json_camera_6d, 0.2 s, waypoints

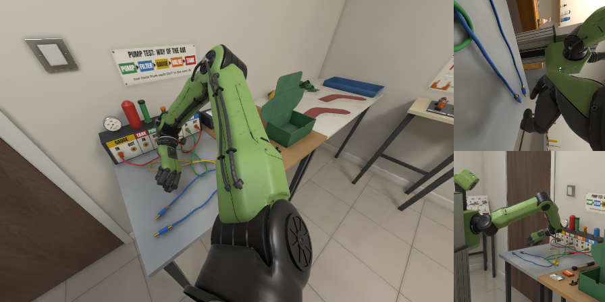R -215 123 496, -46 89 4, 68 38 -62, 13, tips 17 27 107, 18 67 108, 6 44 74, -10 40 66. Base. Head -69 40. Camera 470, 0 -76 -64
{"arm": {"position": [-0.215, 0.123, 0.496], "rotation": [0.568, 0.261, 0.780, 0.684, 0.376, -0.624], "gripper": 0.013, "thumb": [0.017, 0.027, 0.107], "index": [0.018, 0.067, 0.108], "middle": [0.006, 0.044, 0.074], "ring": [-0.010, 0.040, 0.066]}, "base": [0.000, 0.000, 0.000], "head": [-1.199, 0.700]}

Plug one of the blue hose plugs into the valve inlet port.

{"arm": {"position": [-0.213, 0.157, 0.462], "rotation": [0.439, 0.220, 0.871, 0.800, 0.346, -0.490], "gripper": 0.013, "thumb": [0.017, 0.027, 0.107], "index": [0.018, 0.067, 0.107], "middle": [0.007, 0.044, 0.075], "ring": [-0.010, 0.040, 0.066]}, "base": [0.000, 0.000, 0.000], "head": [-1.198, 0.700]}
